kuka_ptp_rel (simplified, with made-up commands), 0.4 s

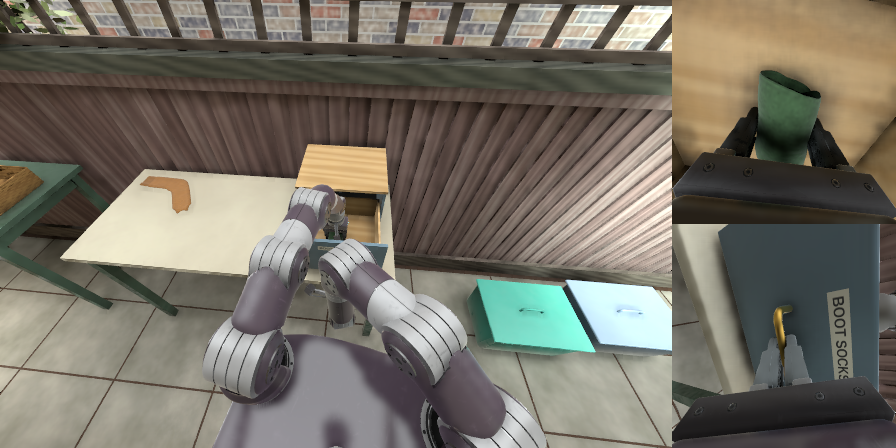R joints -55 62 24 100 31 -71 98, 426 145 910, 84 36 -40, 41 7 91, 10. L joints -1 74 9 57 -2 33 12, 605 184 846, 12 2 -99, -16 99 0, 62. Torso joints 798. Base. Camera 18 21 1669, 61 17 -77, 27 -96 0

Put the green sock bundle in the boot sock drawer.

R: GRIP(0.0)
L: PTP_REL {A1 -0.14, A2 -4.09, A3 0.48, A4 2.89, A5 -0.28, A6 0.51, A7 0.34}
L: GRIP(71.9)
